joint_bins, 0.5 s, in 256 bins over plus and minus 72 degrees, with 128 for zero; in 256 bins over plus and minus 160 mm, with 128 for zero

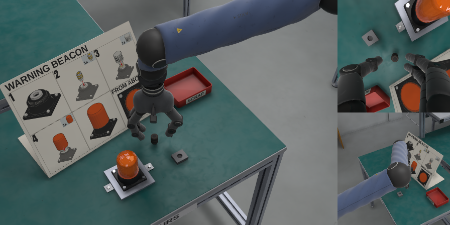R joints 120 23 -121 100 -68 23 113, 780 -90 62, 0 -1 -100, 62 79 0, 58, tips 0 -41 177, 15 40 178, -15 39 178. Torso joints 447. Camera 89 351 1080, 54 -38 -75, -58 -81 -1

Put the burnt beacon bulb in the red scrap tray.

125 128 128 128 129 125 128 37 128 137 126 128 121 127 128 121 127 128
